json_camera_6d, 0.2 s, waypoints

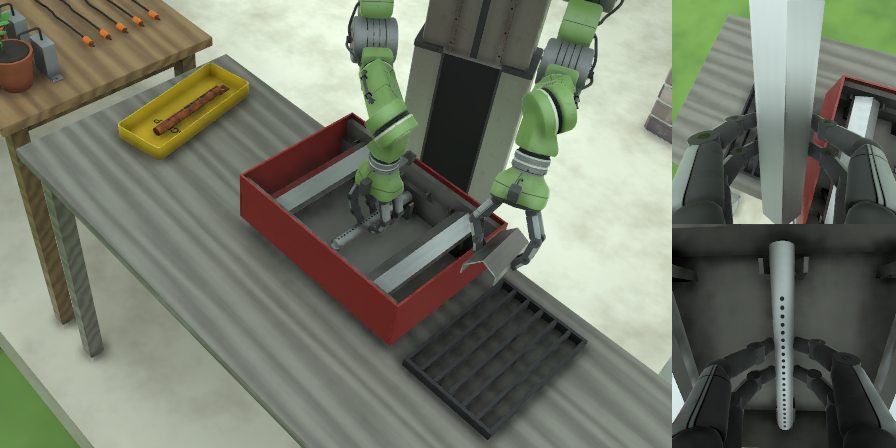R 74 -12 1638, -10 66 74, 70 58 -43, 15, tips 19 -15 146, 18 15 146, -18 15 146, -18 -16 146. L 278 49 1389, -26 92 30, -88 -35 32, 49, tips 18 32 146, 18 -33 146, -18 -33 146, -18 32 146. Base. Camera 1263, 8 -68 -73
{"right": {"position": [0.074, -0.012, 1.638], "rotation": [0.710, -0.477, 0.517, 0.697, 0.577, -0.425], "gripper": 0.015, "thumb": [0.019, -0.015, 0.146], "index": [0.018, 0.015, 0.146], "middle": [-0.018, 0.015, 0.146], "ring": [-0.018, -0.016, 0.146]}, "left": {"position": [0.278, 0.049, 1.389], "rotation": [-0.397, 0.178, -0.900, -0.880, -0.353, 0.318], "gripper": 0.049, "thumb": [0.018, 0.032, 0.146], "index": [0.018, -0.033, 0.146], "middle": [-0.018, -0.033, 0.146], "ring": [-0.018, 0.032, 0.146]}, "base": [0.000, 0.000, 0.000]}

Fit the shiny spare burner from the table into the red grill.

{"right": {"position": [0.074, -0.005, 1.646], "rotation": [0.710, -0.476, 0.518, 0.697, 0.576, -0.426], "gripper": 0.000, "thumb": [0.019, 0.013, 0.130], "index": [0.018, -0.025, 0.120], "middle": [-0.018, -0.024, 0.122], "ring": [-0.018, 0.024, 0.121]}, "left": {"position": [0.278, 0.048, 1.388], "rotation": [-0.397, 0.177, -0.901, -0.880, -0.353, 0.318], "gripper": 0.034, "thumb": [0.018, -0.002, 0.133], "index": [0.018, 0.016, 0.122], "middle": [-0.018, 0.016, 0.122], "ring": [-0.018, -0.016, 0.122]}, "base": [0.000, 0.000, 0.000]}
